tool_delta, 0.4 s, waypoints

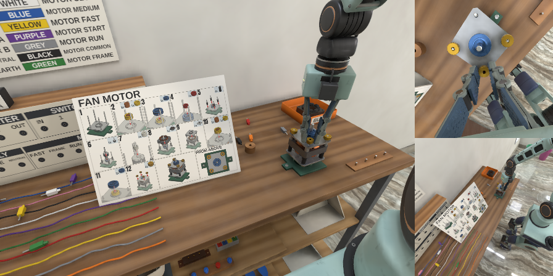R 262 351 475, 0 100 1, 95 0 -31, 19. Base. Camera 489, -3 59 81, 100 6 0

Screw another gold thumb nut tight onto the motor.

R500500505500500525490
